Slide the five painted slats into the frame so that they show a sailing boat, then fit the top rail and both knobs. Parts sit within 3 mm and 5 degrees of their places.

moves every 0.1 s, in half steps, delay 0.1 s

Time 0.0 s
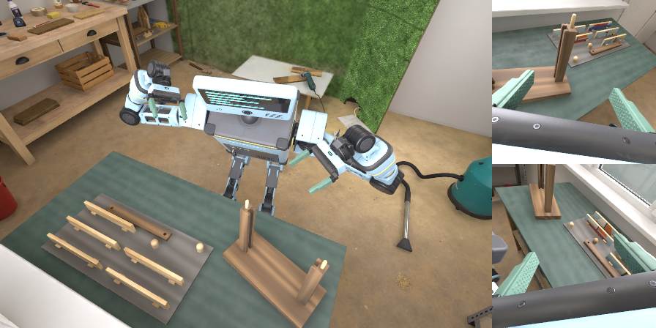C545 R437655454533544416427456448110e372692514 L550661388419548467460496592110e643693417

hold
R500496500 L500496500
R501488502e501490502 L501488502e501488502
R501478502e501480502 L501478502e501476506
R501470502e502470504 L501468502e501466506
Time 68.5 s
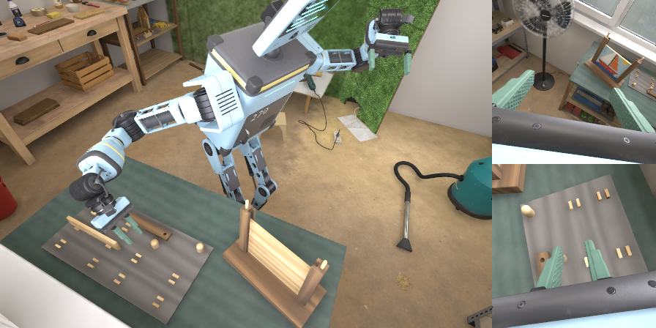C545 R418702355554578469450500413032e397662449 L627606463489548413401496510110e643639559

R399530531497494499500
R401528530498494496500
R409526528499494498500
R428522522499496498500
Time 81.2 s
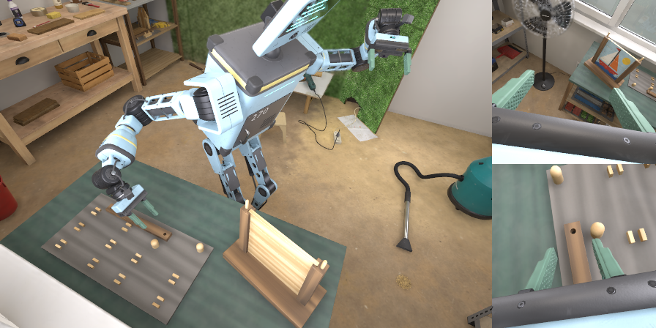C545 R422716380559576471457499410052e401659471 L627606463489548413401496510110e643639560

hold
hold
R500520500
R500542500
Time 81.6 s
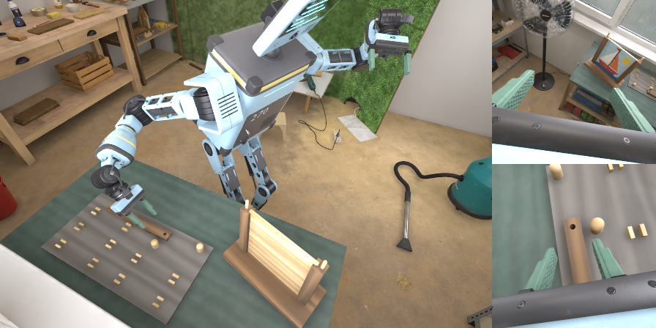C545 R421717380558576471457499410052e401659471 L627606463489548413401496510110e643639560

R499552498
R499550498
R500546500500500500500
R502538499
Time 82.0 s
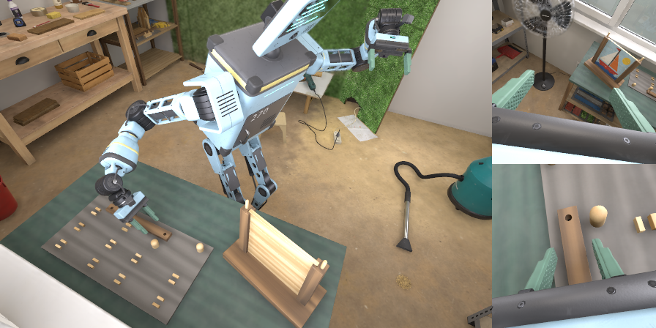C545 R421728380558576471457499410052e402664470 L627606463489548413401496510110e643639560

R500520500
R500506500
hold
hold
R498500501500500500460
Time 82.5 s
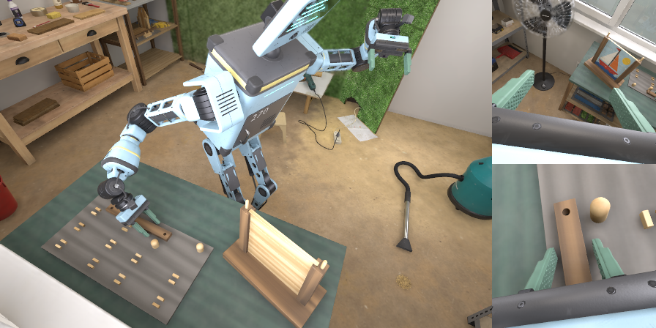C545 R421732380558576471457499410052e403667469 L627606463489548413401496510110e643639560

R500500500500500500460
R500500500500500500460
R500500500500500500490
R500486500500500500490
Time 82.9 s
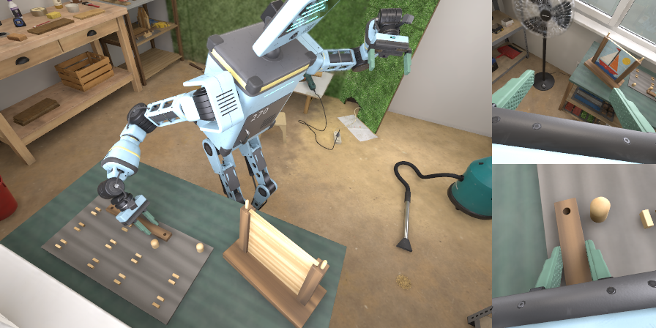C545 R421732380558576471457499410033e403667469 L627606463489548413401496510110e643639560

R500462500500500500490
R500434500
R504410500
R517400493500502500500
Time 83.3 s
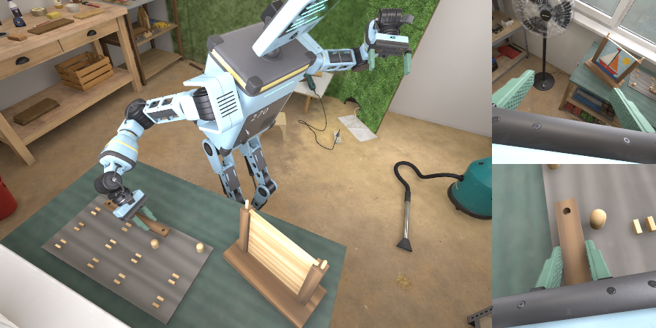C545 R421722380558576471457499410033e402663470 L627606463489548413401496510110e643639560

R536404483e492476502
R555416471500504500500e496500488
R569428463500506500500e492498477
R579438460500508500500e491504466
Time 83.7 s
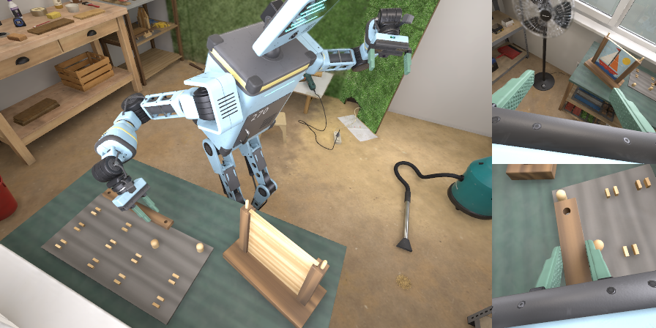C545 R430702376557576470455499411033e400657471 L627606463489548413401496510110e643638560

R582444458500508500500e493516456
R583448456500508500500e490510442
R585448455500508500500
R585446455500508500500
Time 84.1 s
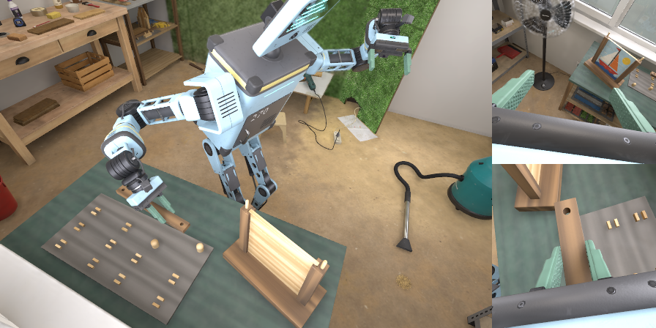C545 R448690367556576467450499414033e398658461 L627606463489548413401496510110e643639560

R584448458500508500500
R584446458500508500500
R586446457500508500500
R586446457500508500500
